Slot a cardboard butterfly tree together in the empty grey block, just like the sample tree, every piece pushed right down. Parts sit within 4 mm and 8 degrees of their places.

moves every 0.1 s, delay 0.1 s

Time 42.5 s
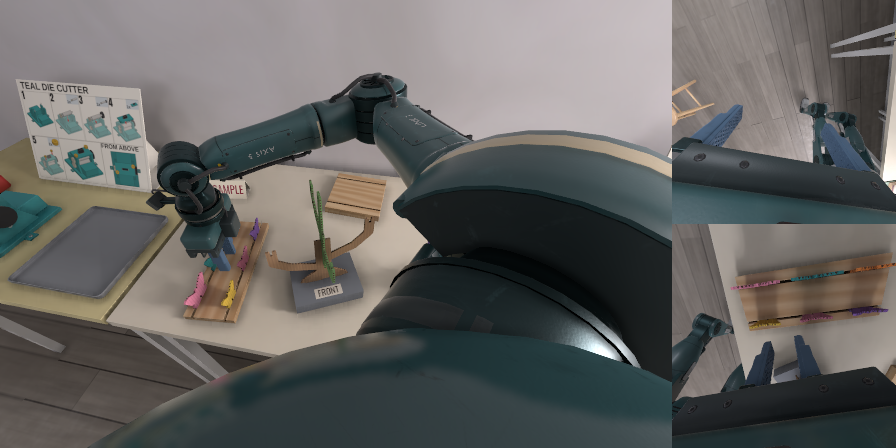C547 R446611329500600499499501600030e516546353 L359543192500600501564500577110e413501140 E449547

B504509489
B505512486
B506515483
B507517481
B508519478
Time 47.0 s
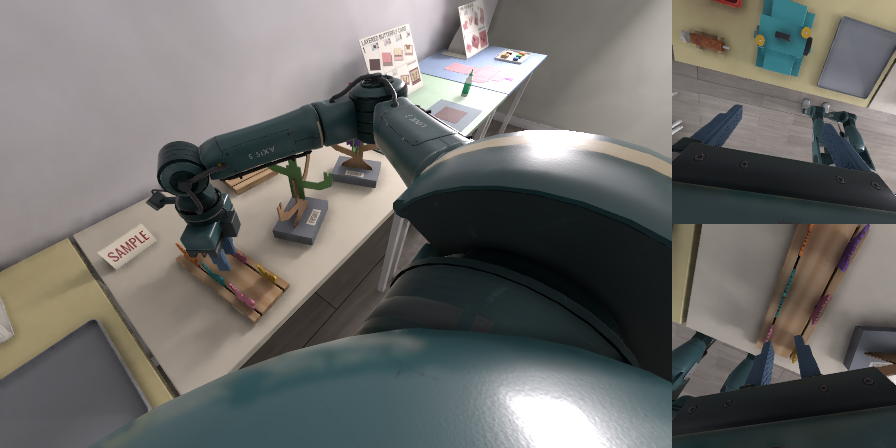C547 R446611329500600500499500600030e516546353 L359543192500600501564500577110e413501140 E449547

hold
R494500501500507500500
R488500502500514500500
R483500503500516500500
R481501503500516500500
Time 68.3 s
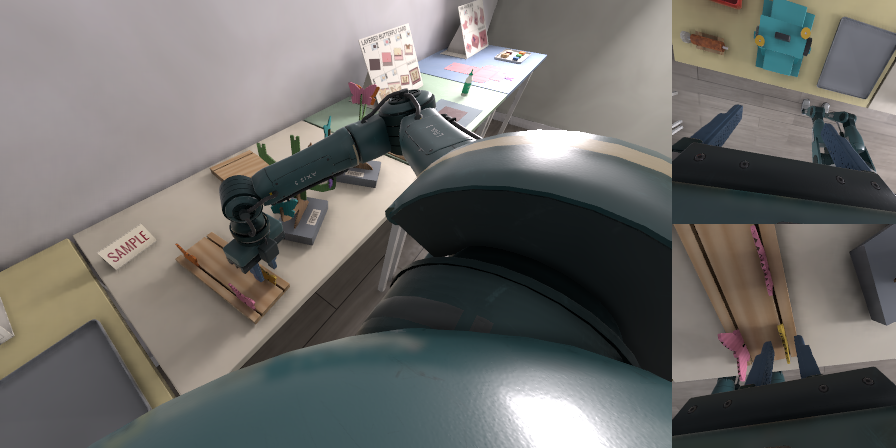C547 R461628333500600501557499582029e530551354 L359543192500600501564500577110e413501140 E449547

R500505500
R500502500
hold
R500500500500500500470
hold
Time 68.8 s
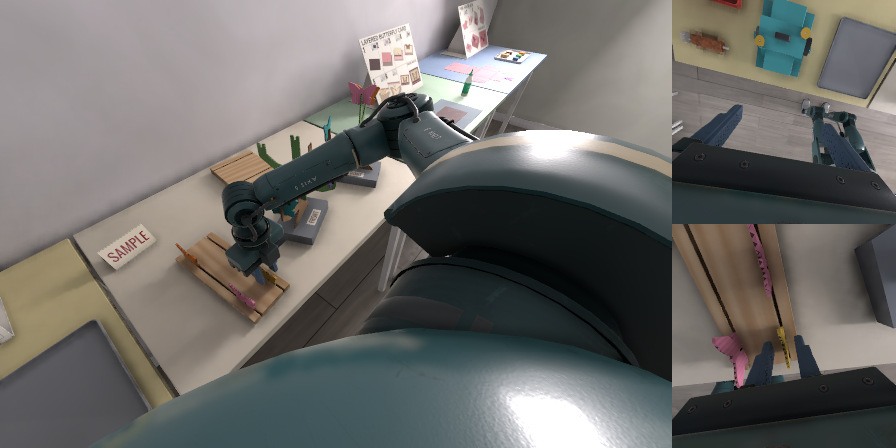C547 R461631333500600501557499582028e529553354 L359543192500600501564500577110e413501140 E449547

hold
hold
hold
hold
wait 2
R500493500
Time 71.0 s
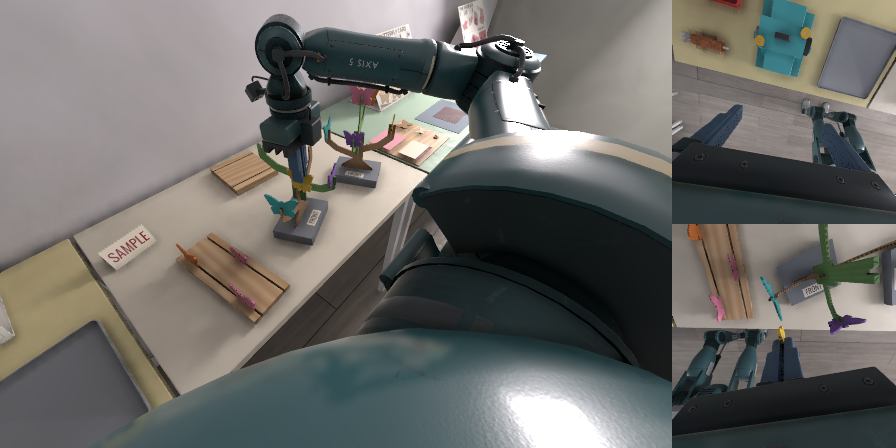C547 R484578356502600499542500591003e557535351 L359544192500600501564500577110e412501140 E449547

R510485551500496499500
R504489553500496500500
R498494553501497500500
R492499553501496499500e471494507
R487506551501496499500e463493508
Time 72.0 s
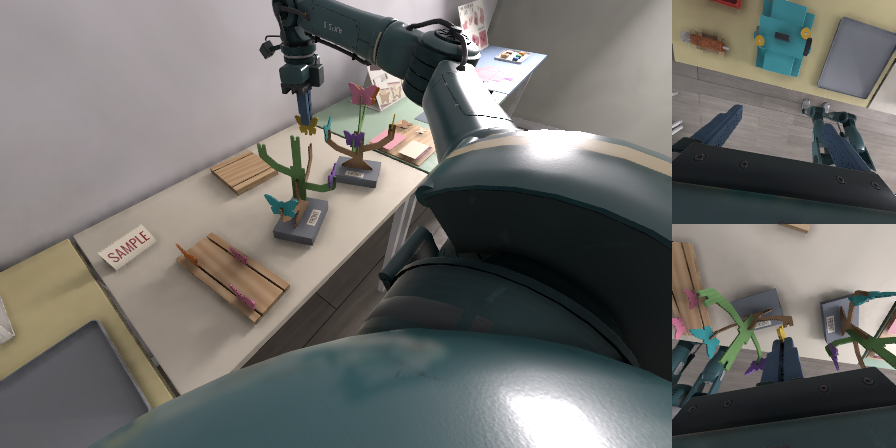C547 R483576403503600498530501596003e535533355 L359544192500600501564500577110e413501140 E449547

R498510502501498500500
hold
hold
hold
R501501500500500501500
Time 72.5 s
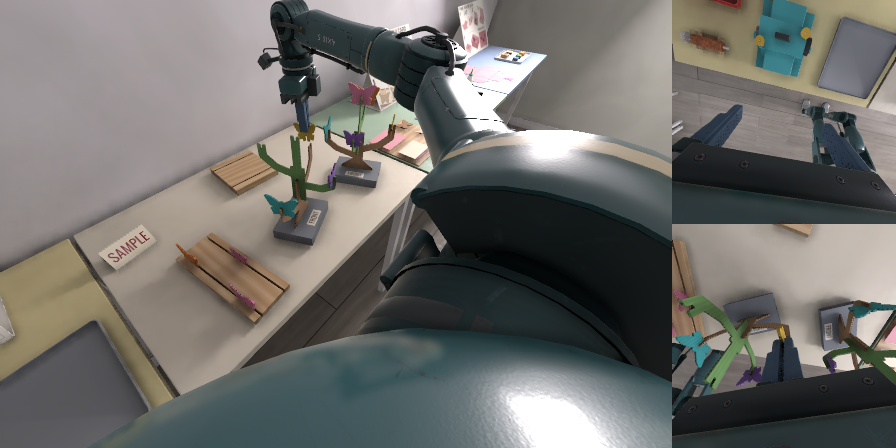C547 R481582406504600499526500597003e533534355 L359544192500600501564500577110e413501140 E449547

R502502499500500502500
R503502498500500503500
R503502498500500503500
R504502499501500503500
R503503499501500503500
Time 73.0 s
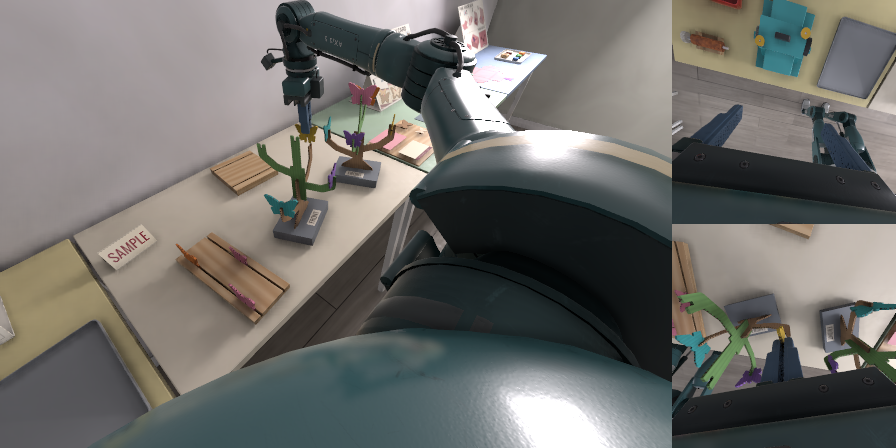C547 R482582405501600499526501597003e537535355 L359543192500600501564500577110e413501140 E449547

R503503499
R501502500500500501500
R500503500
R500504500
R500505500
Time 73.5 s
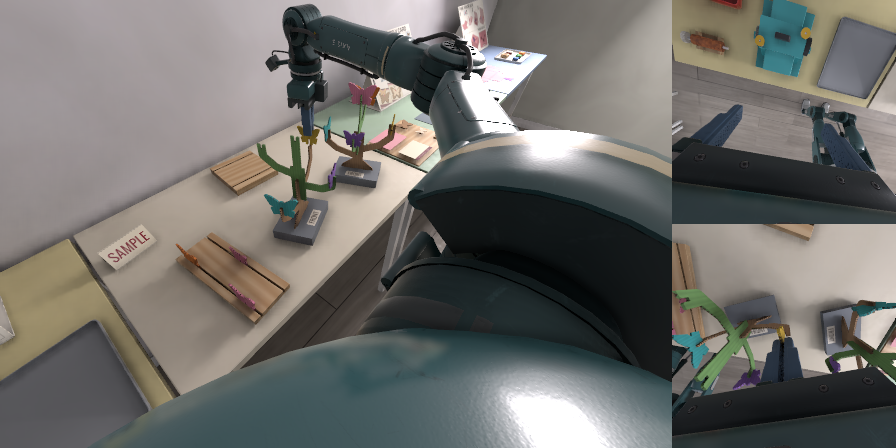C547 R483584405497600500526500597003e540536355 L359543192500600501564500577110e413501140 E449547

R500506500
R500506500
R500505500
R500505500
R500505500
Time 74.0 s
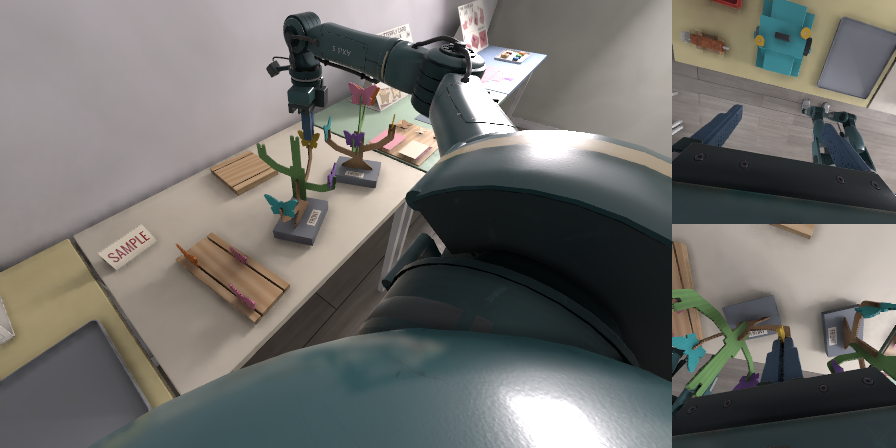C547 R483587405498600500526500597003e540537355 L359543192500600501564500577110e413501140 E449547

R500505500
R500505500
R500505500
R500507500
R499505500
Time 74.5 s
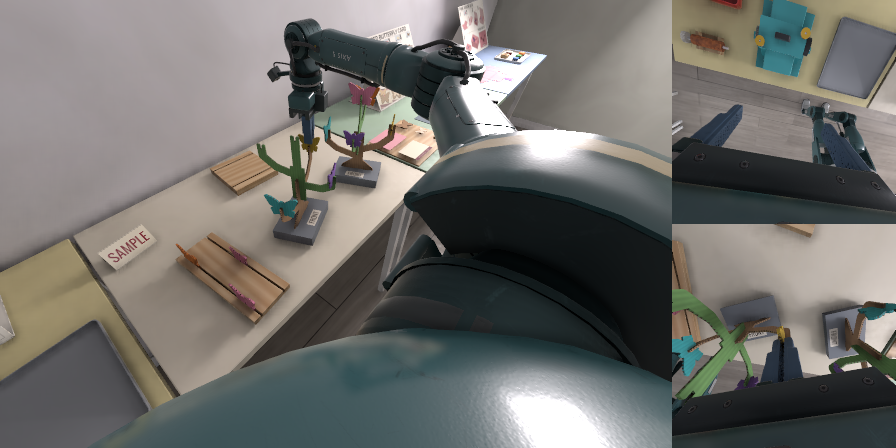C547 R483589405497600500526500597003e540538355 L359544192500600501564500577110e413501140 E449547

R499503500
hold
R500500500
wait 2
R500500500500500500526
hold
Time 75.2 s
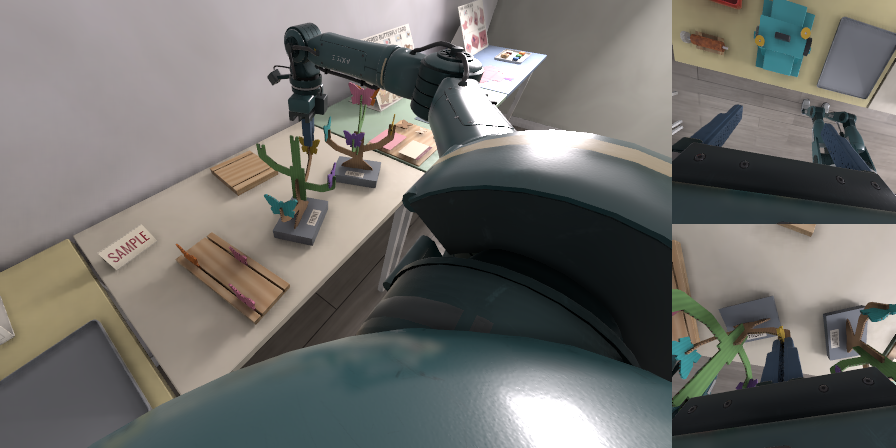C547 R483591405498600500526500597005e540538355 L359544192500600501564500577110e413501140 E449547

hold
hold
hold
hold
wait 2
R500493500
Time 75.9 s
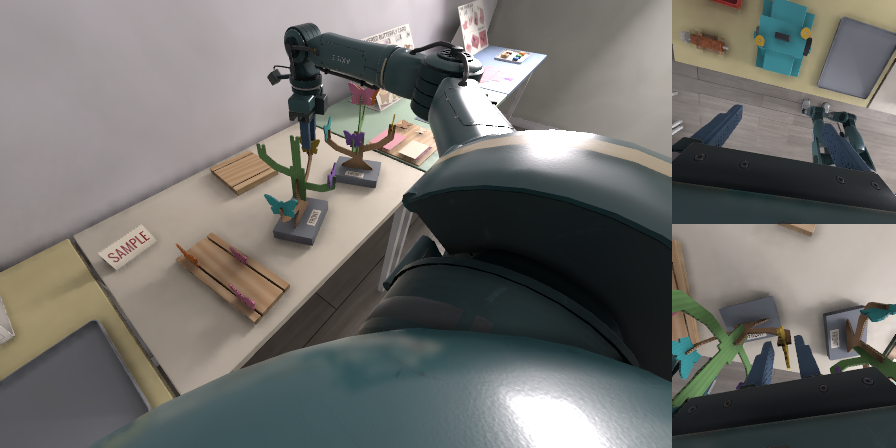C547 R483591405498600500526500597029e540538355 L359543192500600501564500577110e413501140 E449547

R499485500500501500500
R492475499500502500500
R483471497500503500500
R469472493500504500500
R458478489500504499500
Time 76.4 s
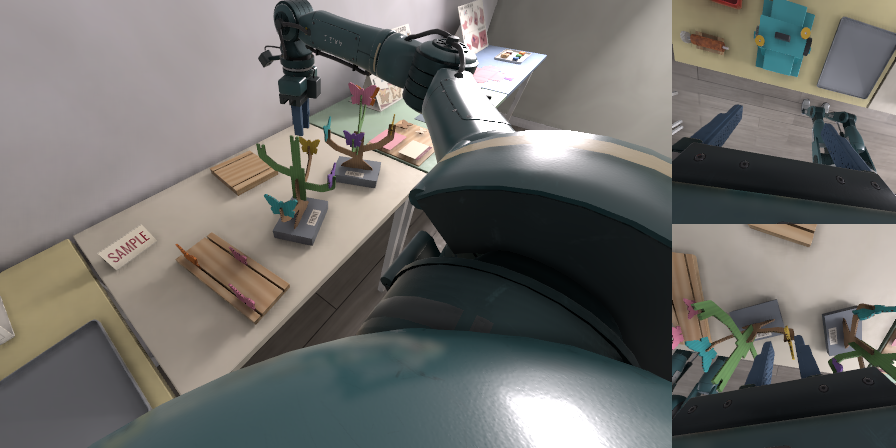C547 R478580404497600500529500596029e537535355 L359543192500600501564500577110e412501140 E449547

R452486484500504499500
R450492480500504500500
R452499477500504500500
R453505474500503500500
R456510471500503500500
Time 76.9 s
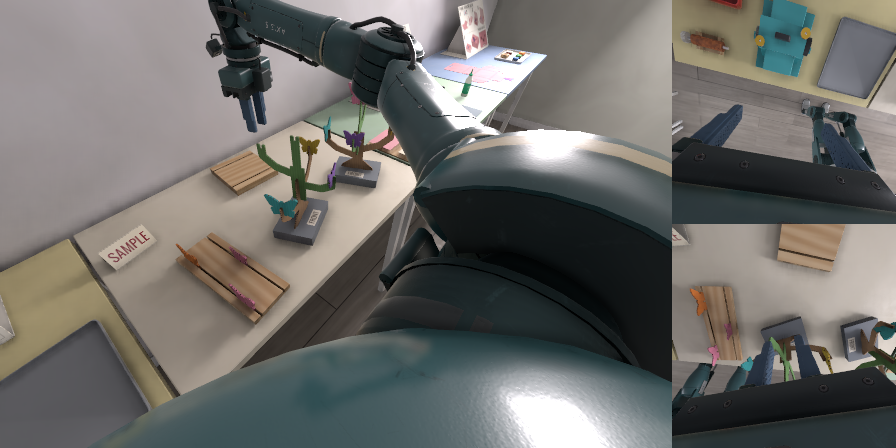C547 R453575394498600500536500593029e517532354 L359543192500600501564500577110e412501140 E449547

R458514469500504500500
R461517468500504500500
R464521467500504500500
R467524465500504500500
R470526464500504500500e481508491 Le500500501
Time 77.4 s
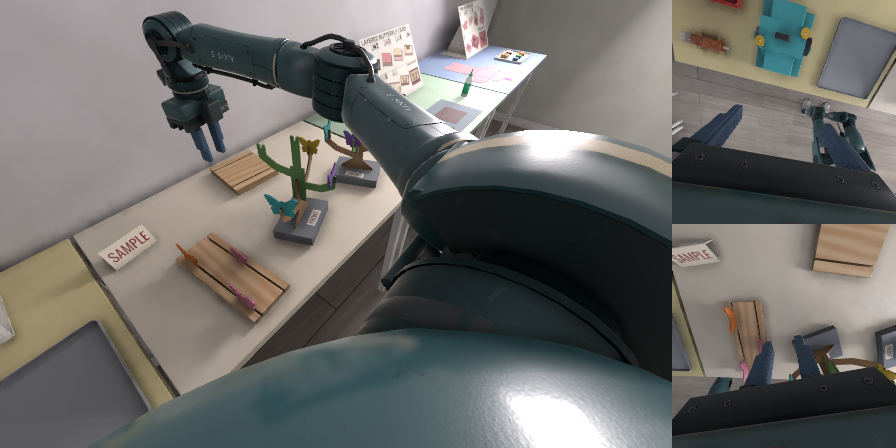C547 R432584377499600501542500591029e503535349 L359543192500600501564500577110e413501140 E449547

R472528464500503500500
R475530464500503500500
R478534464500504500500
R481537465500504500500
R485538468500504500500
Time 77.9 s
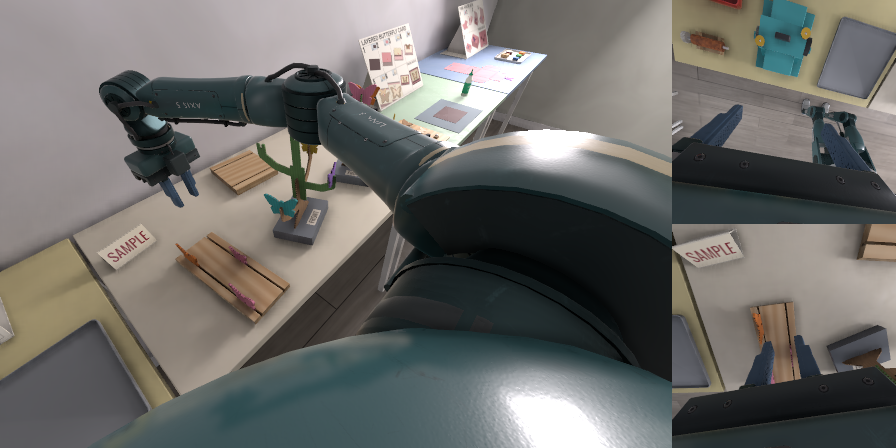C547 R418600358499600501549499587029e493541344 L359543192500600501564500577110e413500140 E449547

R488538472500504500500
R492535478500504500500
R495530485500504500500
R497524491500504500500
R499517496500503500500
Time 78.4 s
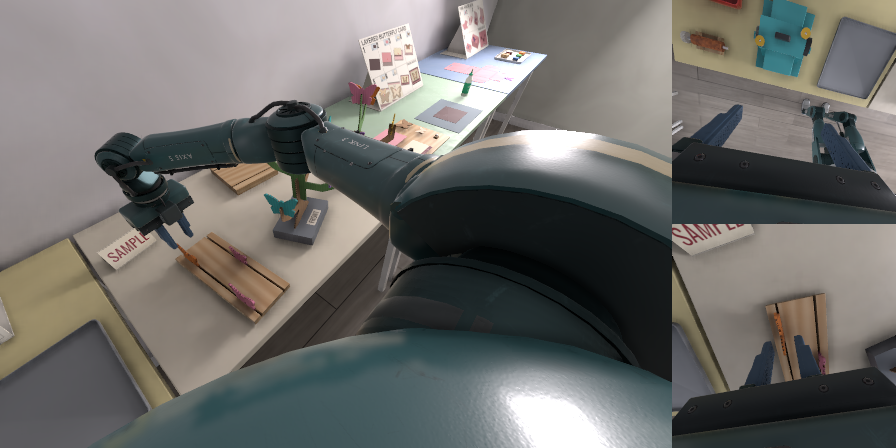C547 R413618346500600501555499583029e487550339 L359543192500600501564500577110e413501140 E449547

R500508499500502500500
hold
hold
hold
R499504501
R499509501500499501500
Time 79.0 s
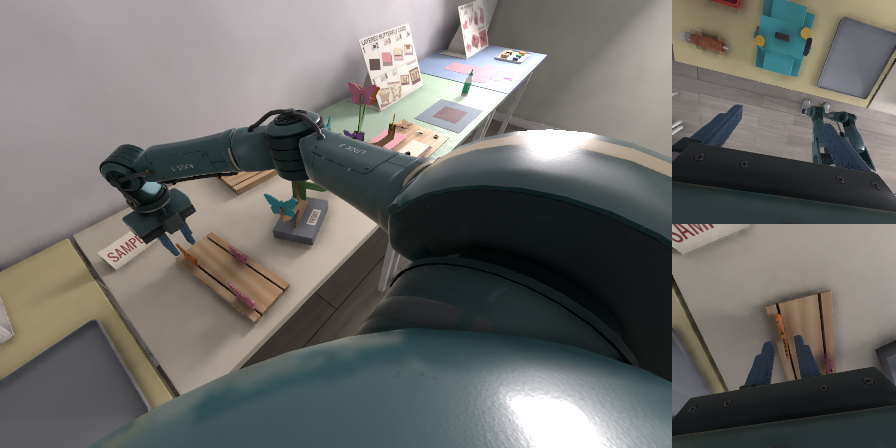C547 R413622345500600501557499582029e486553338 L359543192500600501564500577110e413501140 E449547

R499515500
R499517500
R499516500
R500512500
R500506500
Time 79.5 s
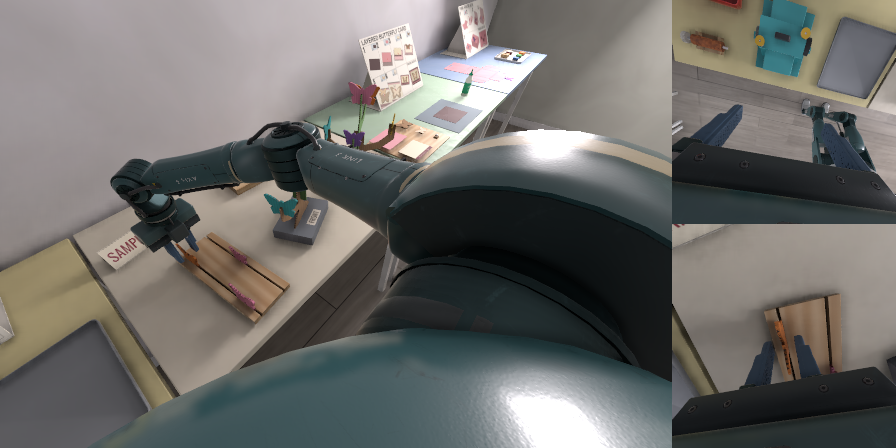C547 R412629346499600501556499583029e485556337 L359543192500600501564500577110e413501140 E449547

R500502500499500500500
hold
R500500500500500500470
hold
hold
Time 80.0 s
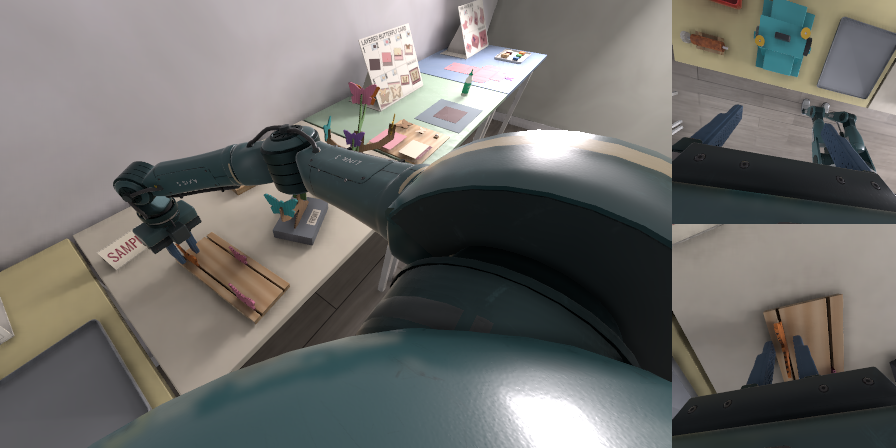C547 R412630346499600501556500583022e485557336 L359543192500600501564500577110e413501140 E449547

hold
hold
R500500500
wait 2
R500493500500501500500
R501485501500502500500
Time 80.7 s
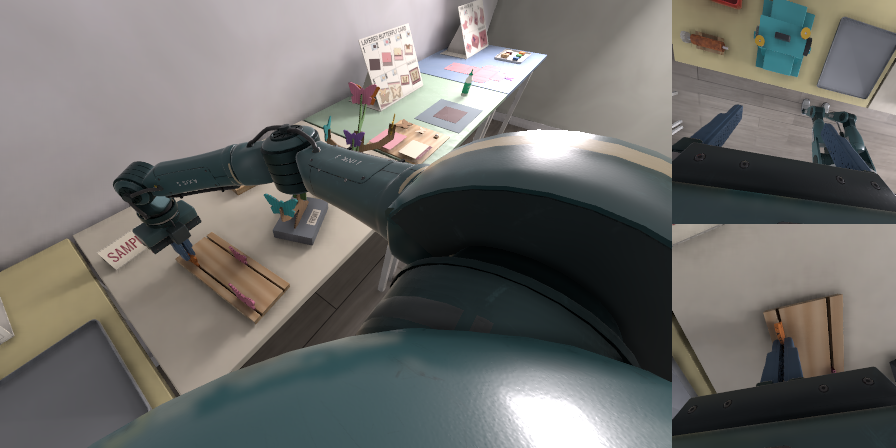C547 R412630346499600501556500583003e485557336 L359543192500600501564500577110e413501140 E449547

R504476504500508500500
R509469509500515500500
R515461514500518501500
R520456518499518501500
R524455521499518500500
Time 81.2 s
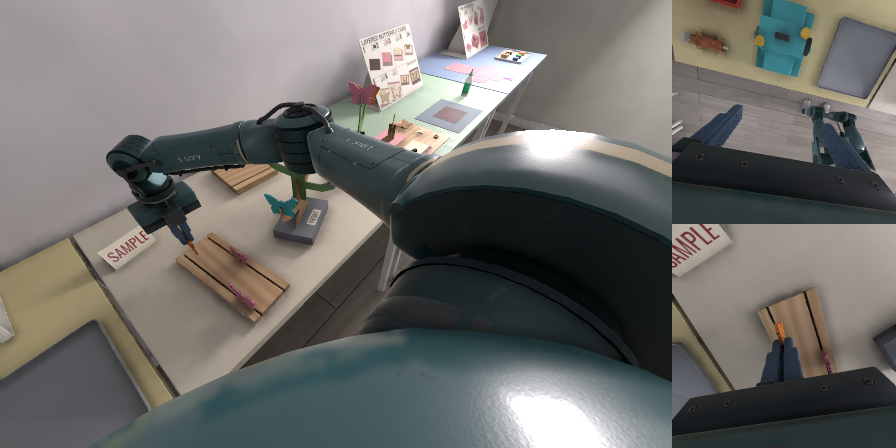C547 R416616349499600501571500571003e491550342 L359543192500600501564500577110e413501140 E449547

R525456523499518499500
R526458524500518500500
R527459525500518500500
R528460526499518500500
R529461527499518500500
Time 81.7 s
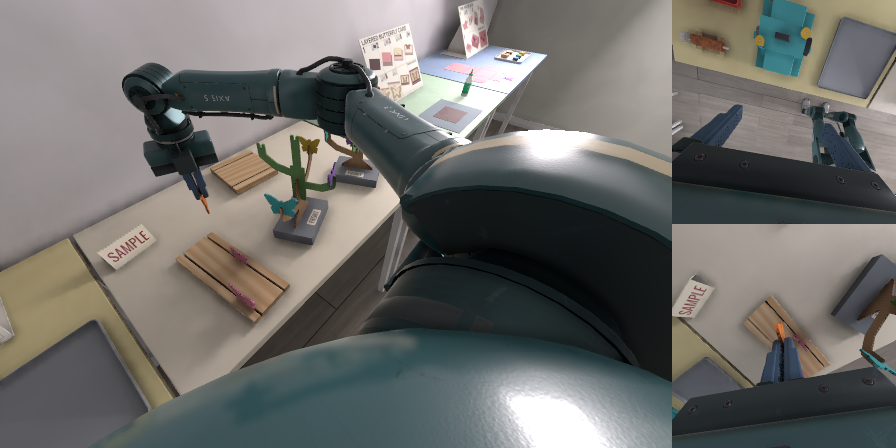C547 R428595360498600501589501546003e505540350 L359543192500600501564500577110e413501140 E449547

R530464528500518500500
R531466530500518500500
R532469530499518500500
R532474530499518500500
R529482528500518500500
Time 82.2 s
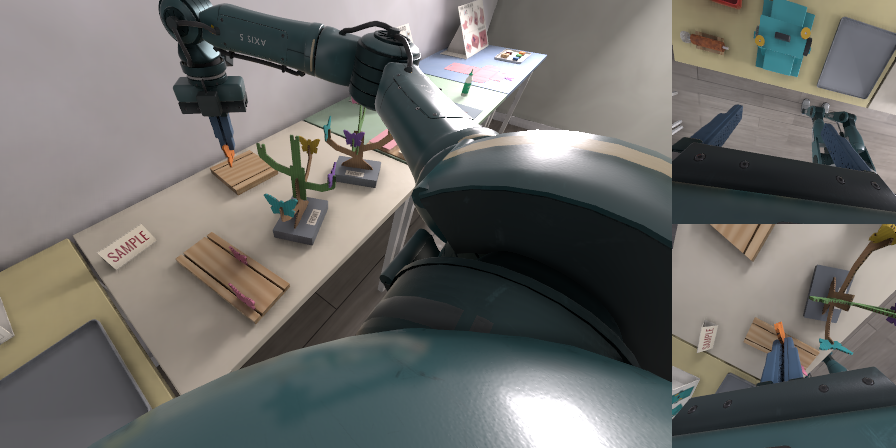C547 R446574377497600501599503510003e517532354 L359543192500600501564500577110e413501140 E449547

R525491524500518500500
R518500517500518500500
R510507510500517500500
R504507504500510500500
hold
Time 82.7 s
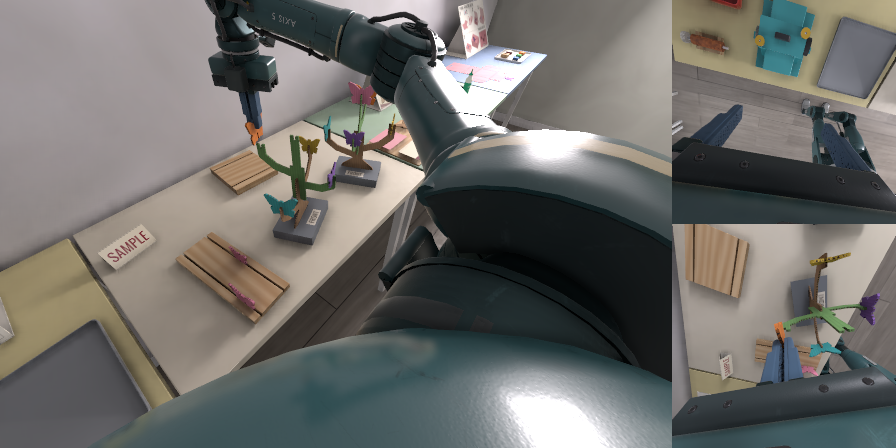C547 R457570387497600501597503477003e525531355 L359543192500600501564500577110e413501140 E449547

hold
R500500500500500500500
hold
R499501500
R499503500
R500504500
R500505500
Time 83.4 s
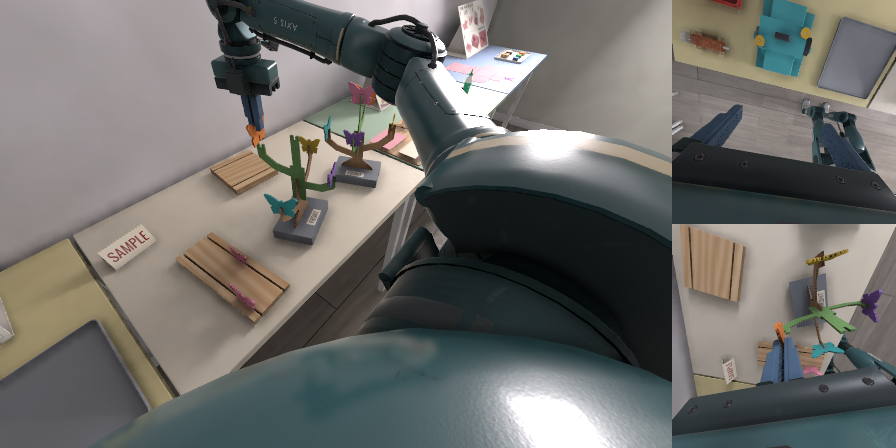C547 R457571388497600501597503475003e525531355 L359543192500600501564500577110e413501140 E449547

R500505500
R500505500
R500505500500501500500
R500506500
R500506501
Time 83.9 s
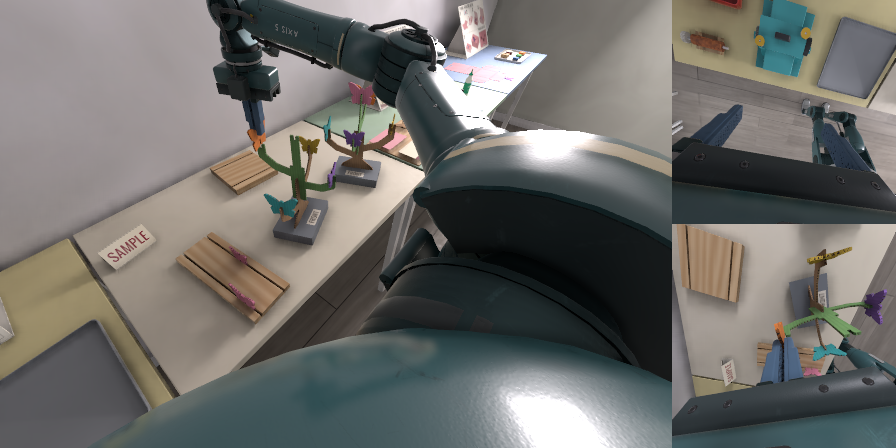C547 R457574388497600501597503475003e525533355 L359543192500600501564500577110e413501140 E449547

R500505501
R500505500
R500505500
R500505500
R500505500
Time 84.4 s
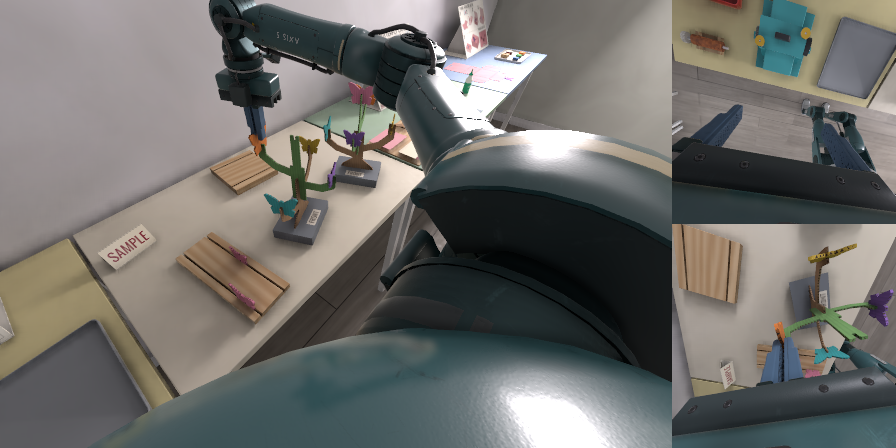C547 R457577388497600501596503474003e525534355 L359543192500600501564500577110e413501140 E449547

R500505500
R500505500
R500504500
R500503500
R500501500
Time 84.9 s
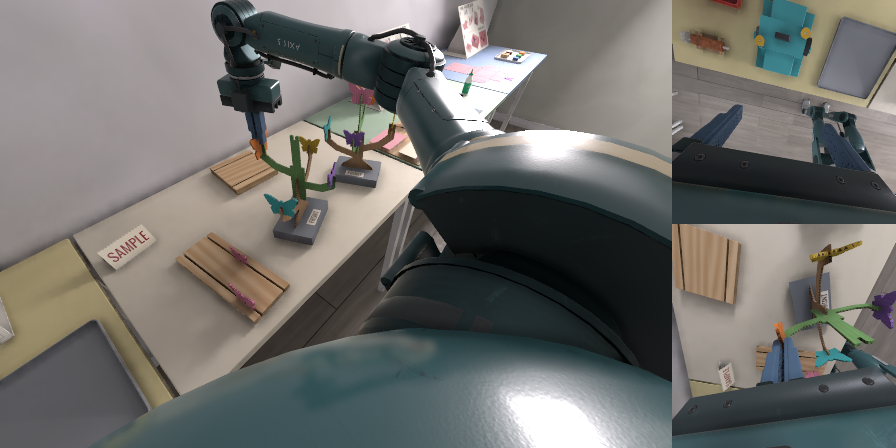C547 R457580388497600501596503474003e526535355 L359543192500600501564500577110e413501140 E449547

R500499500
hold
hold
hold
R499500500500500500526
hold
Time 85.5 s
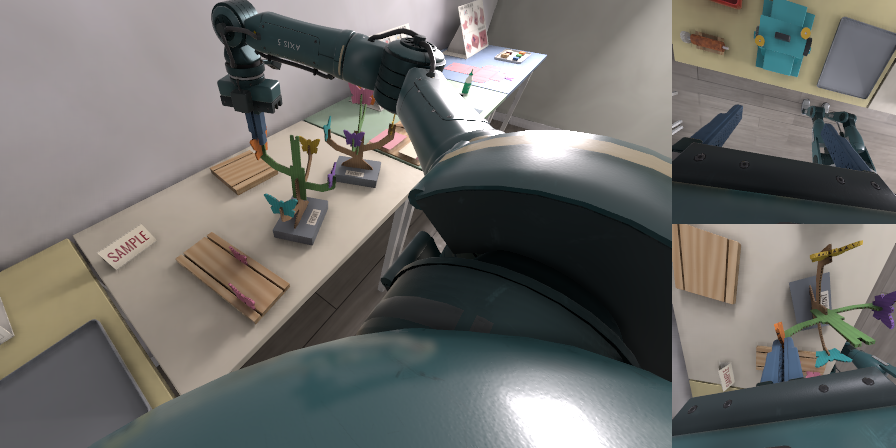C547 R457580388497600501596503474003e526535355 L359543192500600501564500577110e413501140 E449547

R500500500
hold
hold
hold
hold
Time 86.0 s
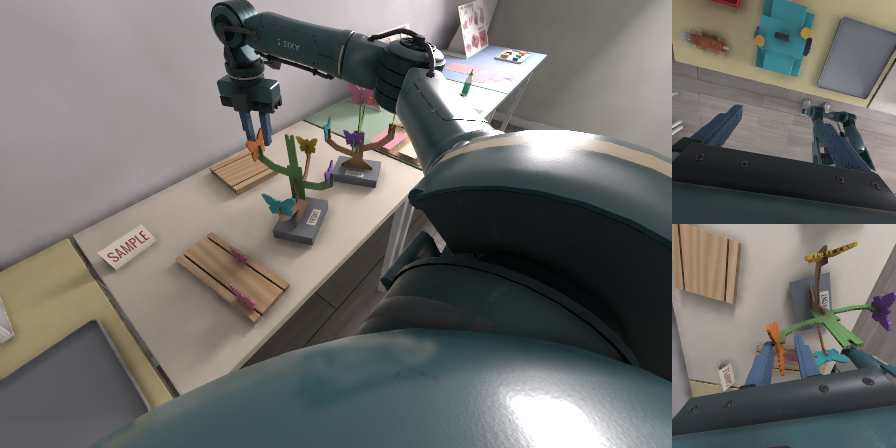C547 R457580388497600501596503474029e526535355 L359543192500600501564500577110e413501140 E449547

hold
R500493500
R500485499500499500500
R499475494500494500500
R499472486500489500500e502486499
R498480470501485500500
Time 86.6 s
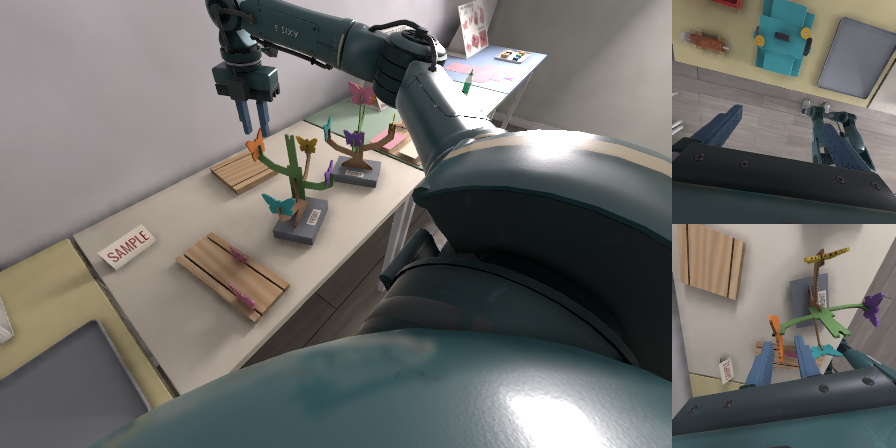C547 R457572386497600501598503480029e525533355 L359543192500600501564500577110e413501140 E449547

R497494456501484499500
R496509450500483499500
R496519450499483499500
R497526452499483499500
R496528454500483500500
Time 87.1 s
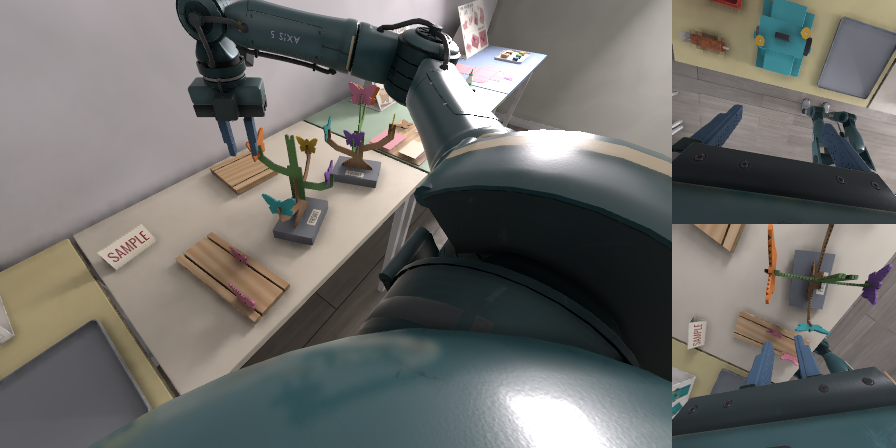C547 R455574363498600501599502510029e530532355 L359543192500600501564500577110e413501140 E449547

R496532455500483500500
R497534458500484500500
R497536460499483499500
R497537461499483499500
R497538462500483500500e489512499
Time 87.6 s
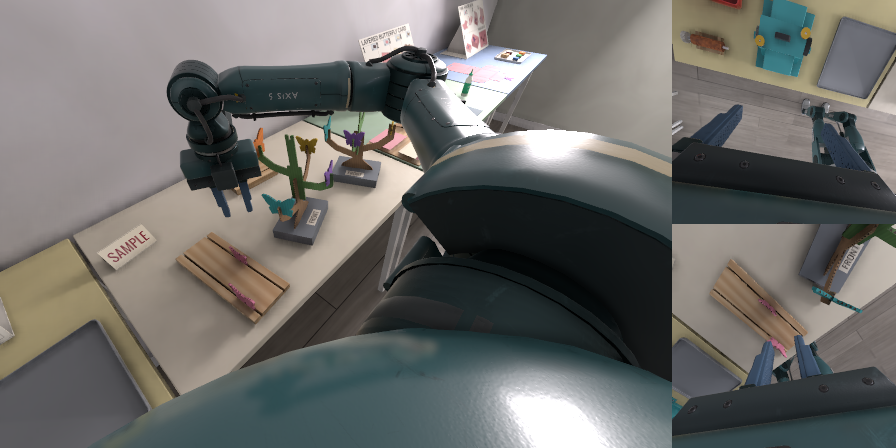C547 R454590342498600501593501537029e528539355 L359543192500600501564500577110e413501140 E449547

R497540464500483500500
R497541467500483499500
R498539471500483499500
R498535476500483500500
R499530482500484500500
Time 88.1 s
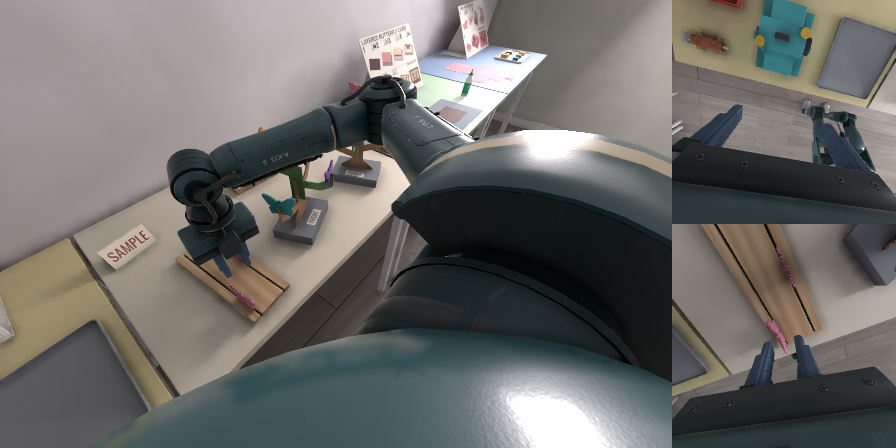C547 R452612323500600501574500567029e520547354 L359543192500600501564500577110e413500140 E449547

R500523489500484500500
R500516494500485499500
R500508498500490499500
hold
hold
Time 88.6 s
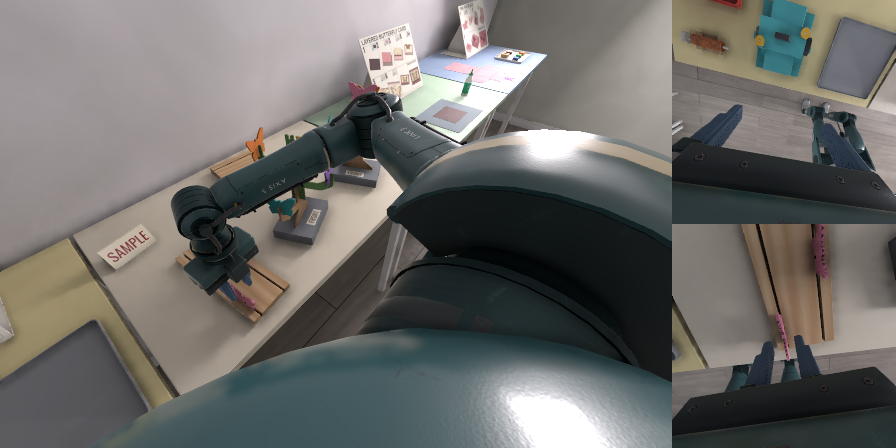C547 R452622318501600501557499582029e516552352 L359543192500600501564500577110e413500140 E449547

R499504500
R498509500499500501500
R498514500
R499516501
R500516500
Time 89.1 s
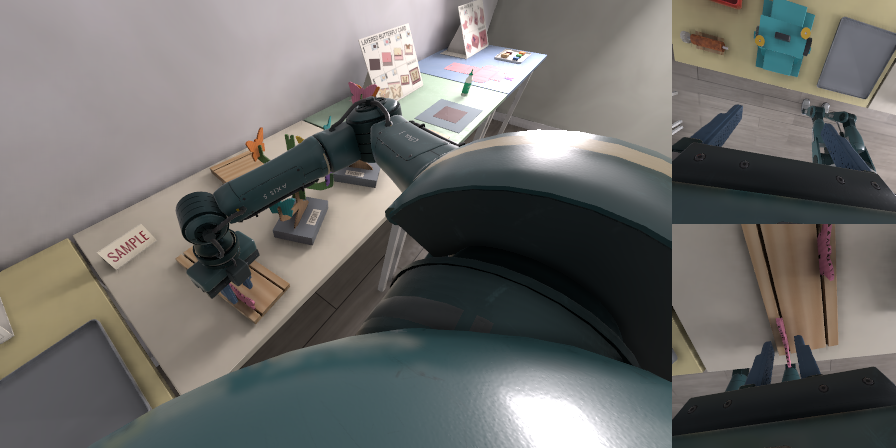C547 R451626318500600500556500583029e516554352 L359543192500600501564500577110e413500140 E449547

R500512500
R500507500
hold
hold
R500499500500500500470
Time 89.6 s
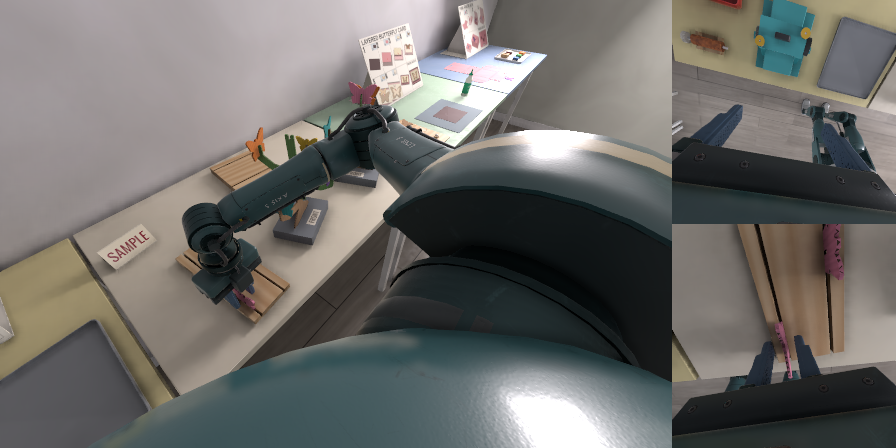C547 R451630318500600500556500583029e516556351 L359543192500600501564500577110e413501140 E449547

hold
hold
hold
hold
hold
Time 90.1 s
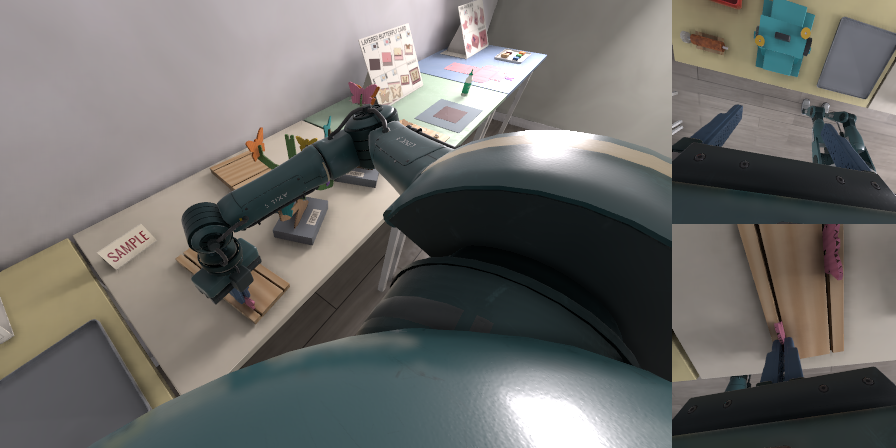C547 R451630318500600500556500583004e516556351 L359543192500600501564500577110e413501140 E449547

hold
hold
R500494500500501500500
R500485501500503500500e500490502
R502475504500508500500
R504466508500513500500
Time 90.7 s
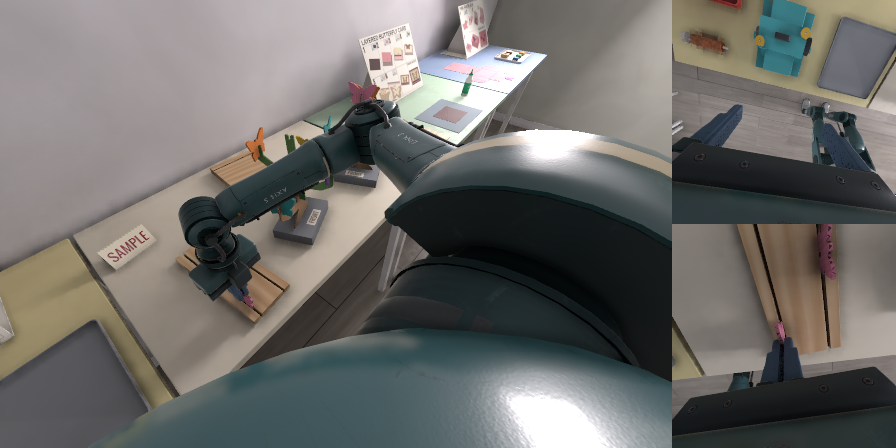C547 R451627318500600500558500582003e516554352 L359543192500600501564500577110e413501140 E449547

R506459514500516501500
R508453521500517500500
R511453525500516500500
R512453529500516500500
R513456531500516500500
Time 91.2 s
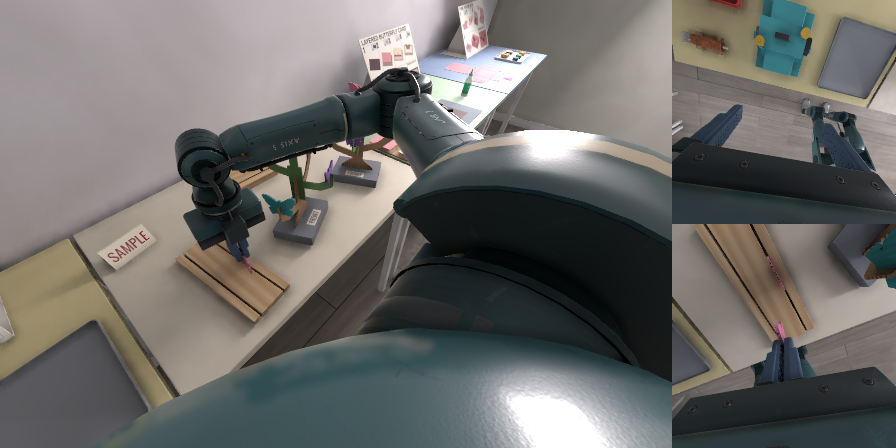C547 R456603329498600500580501560003e525545355 L359543192500600501564500577110e413501140 E449547

R514458533500516500500
R515459535500516500500
R515460536500517500500e521484499
R516462538500517500500e517483498
R516463539500516500500
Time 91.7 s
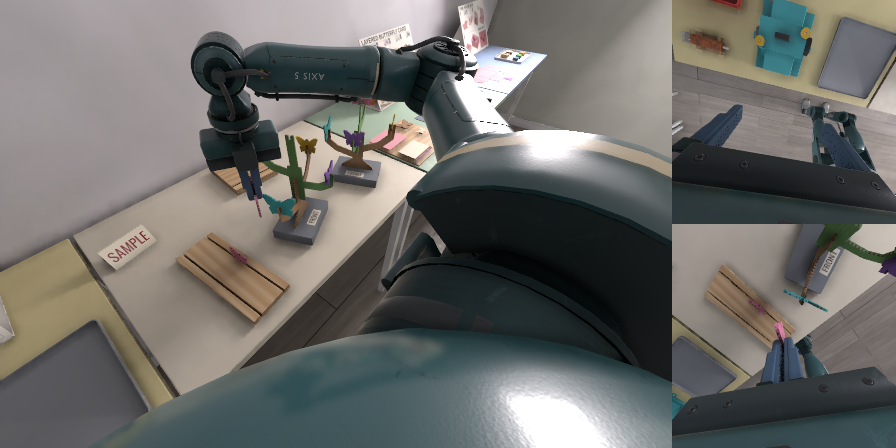C547 R463580347498600501594502533003e537536355 L359543192500600501564500577110e413501140 E449547

R517466540500516500500
R518468543500516500500
R519473544500516500500
R518477543501516500500
R516485539501517500500
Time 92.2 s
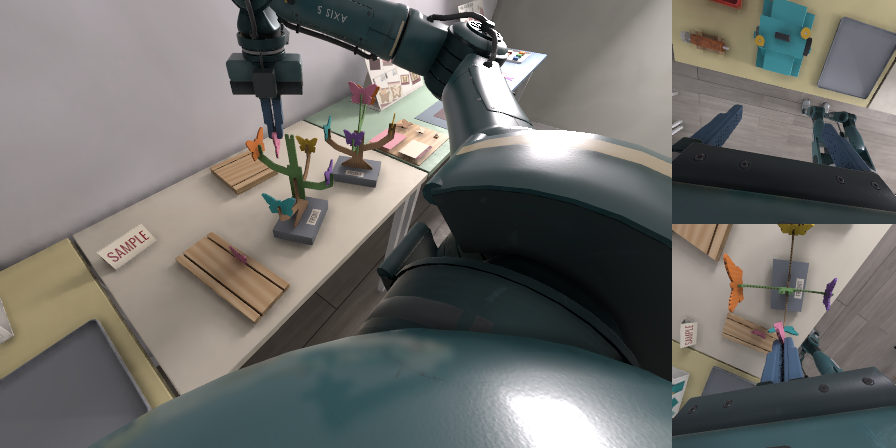C547 R473563369497600500600503504003e544530354 L359543192500600501564500577110e413500140 E449547

R514493533500516500500
R510501523500516500500
R505507513501515501500
R502507505501510500500
hold
